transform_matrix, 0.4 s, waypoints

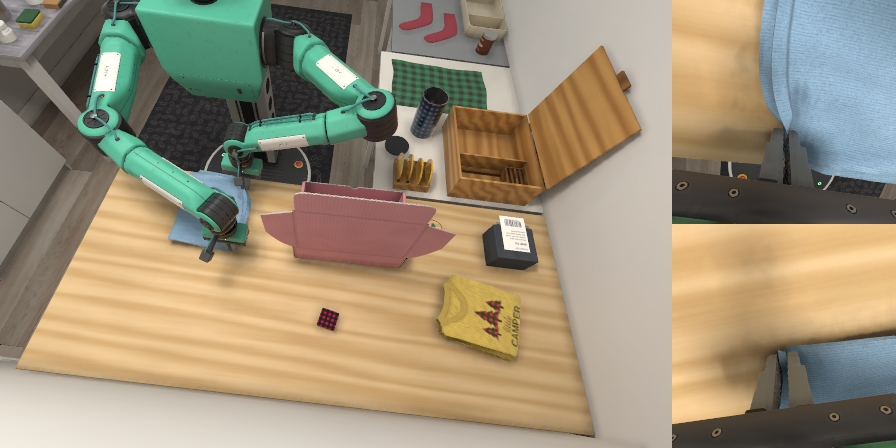R 654 146 18, 0 -8 -100, 0 -100 8, 9. L 438 136 14, 4 -9 -99, -1 -100 9, 4. Base. Camera 991 431 888, -46 1 -89, -10 99 7
right matrix: 1.000 0.000 -0.003 0.654 0.000 -0.997 -0.083 0.146 -0.003 0.083 -0.997 0.018; gripper: 0.009
left matrix: 0.999 -0.005 0.044 0.438 -0.001 -0.996 -0.090 0.136 0.045 0.090 -0.995 0.014; gripper: 0.004
base: 0.000 0.000 0.000

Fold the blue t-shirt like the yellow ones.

right matrix: 1.000 0.000 -0.003 0.655 0.000 -0.997 -0.083 0.144 -0.003 0.083 -0.997 0.019
left matrix: 0.999 -0.005 0.045 0.439 -0.001 -0.996 -0.090 0.135 0.045 0.090 -0.995 0.016; gripper: 0.003
